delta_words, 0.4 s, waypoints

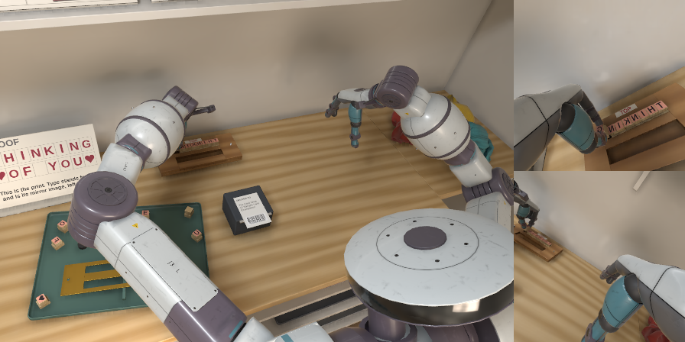R 356 772 950, 0 100 0, -39 0 92, 119, tips 21 -14 152, 30 130 154, 6 130 155. L -159 951 1010, 4 100 -7, 47 -8 -88, 4, tips 21 -41 153, 24 -74 155, 9 -56 79. Base. Camera 1018, 9 72 69, 99 -12 0

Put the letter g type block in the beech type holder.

R right 0 L down 11 away 1 close 4t502484495i503516494 B500500500
